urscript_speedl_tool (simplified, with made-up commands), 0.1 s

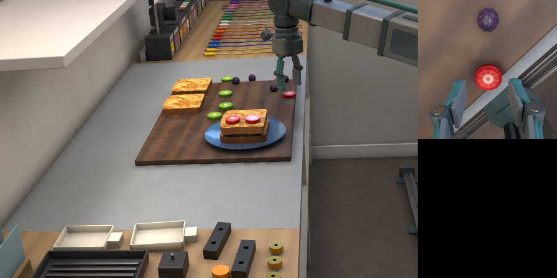R 163 629 1841, -1 100 0, 81 0 59, 46. Base. Camera 1538, -4 39 92, 100 10 0

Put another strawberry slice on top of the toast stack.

speedl(in_tool([0.000, 0.002, 0.070, 0.00, 0.00, 0.00]), a=5)
rq_move(132)
set_base([0.000, 0.000, 0.00])
